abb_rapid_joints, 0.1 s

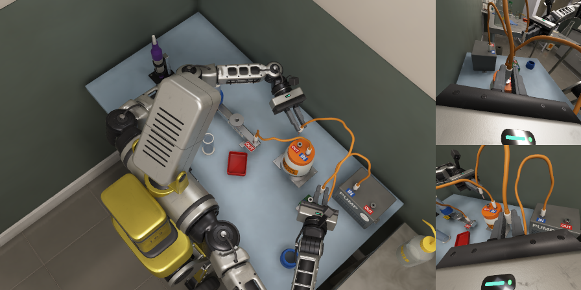R joints 81 105 -100 135 -117 3 13, 411 -288 1023, 82 48 -30, 52 -86 4, 13. L joints 74 11 -79 47 -29 70 -90, 529 -82 1005, -25 -94 -23, -97 26 0, 13. Torso joints 404. Base. Camera -136 -416 2343, 28 31 -91, 75 -66 0
T_ROB_R: MoveAbsJ [81.4,105.1,-100.5,134.8,-117.0,2.5,12.9], vmax, fine, tool0;
T_ROB_R: g_MoveTo 13.3;
T_ROB_L: MoveAbsJ [74.5,11.3,-78.9,46.9,-28.9,69.9,-89.9], vmax, fine, tool0;
T_ROB_L: g_MoveTo 13.2;
Set_torso [403.7];
Set_base [0.0,0.0,0.0];

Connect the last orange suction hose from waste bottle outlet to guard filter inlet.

T_ROB_R: MoveAbsJ [98.7,106.0,-120.9,133.1,-122.1,1.5,13.5], vmax, fine, tool0;
T_ROB_R: g_MoveTo 0.2;
T_ROB_L: MoveAbsJ [73.8,10.7,-78.1,47.2,-28.4,69.1,-90.3], vmax, fine, tool0;
T_ROB_L: g_MoveTo 0.3;
Set_base [-0.1,0.0,0.0];
